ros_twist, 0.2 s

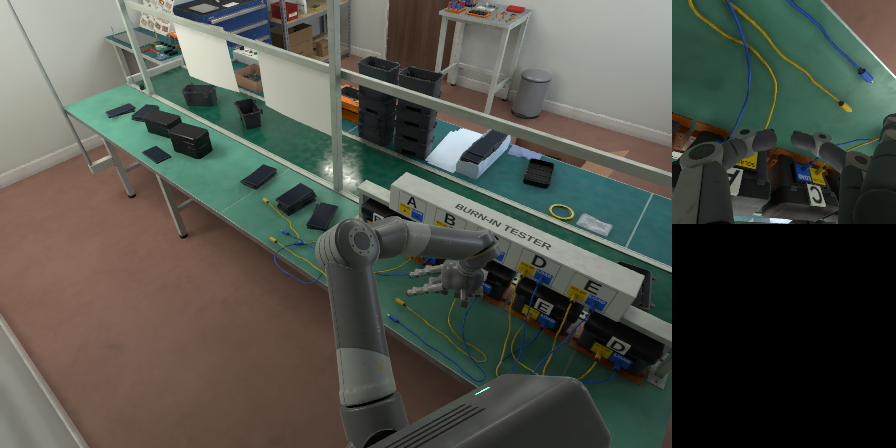R 228 -583 853, 19 -15 -97, 87 48 10, 16, tips 0 -21 158, 30 125 157, 0 19 160, -30 124 157. Base. Camera -42 220 1868, 49 -55 -68, -76 -65 -3

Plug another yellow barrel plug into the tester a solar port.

twist: {linear: {x: 0.138, y: 0.080, z: 0.007}, angular: {x: -0.09, y: 0.03, z: 1.25}}
gripper: {position: 0.017}
thumb: {thumb_x: 0.000, thumb_y: 0.000, thumb_z: 0.000}
index: {index_x: 0.000, index_y: 0.000, index_z: 0.000}
middle: {middle_x: 0.000, middle_y: 0.000, middle_z: 0.000}
ring: {ring_x: 0.000, ring_y: 0.000, ring_z: 0.000}
cmd_vel: {linear: {x: 0.000, y: 0.000}, angular: {z: 0.00}}
